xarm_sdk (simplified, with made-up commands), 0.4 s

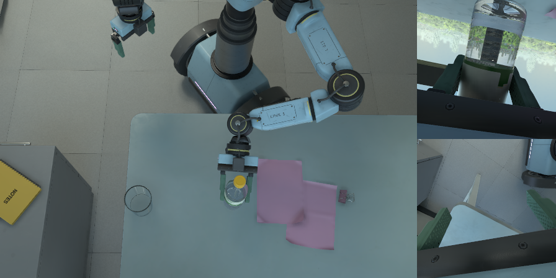R 458 59 213, 0 0 -100, -98 -19 0, 110. L 473 596 107, 59 73 -35, -77 63 0, 60. Camera 728 766 1244, -24 -29 -93, -82 57 3
right.set_servo_cartesian([458.2, 59.2, 213.2, -179.9, -0.1, -79.0])
right.set_gripper_position(850)
left.set_servo_cartesian([473.3, 596.2, 107.1, 179.6, 69.3, -129.5])
left.set_gripper_position(464)

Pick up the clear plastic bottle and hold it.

right.set_servo_cartesian([457.1, 68.9, 230.6, -178.6, 1.0, -79.2])
right.set_gripper_position(564)
left.set_servo_cartesian([475.1, 575.4, 109.5, 178.8, 70.7, -133.1])
left.set_gripper_position(456)
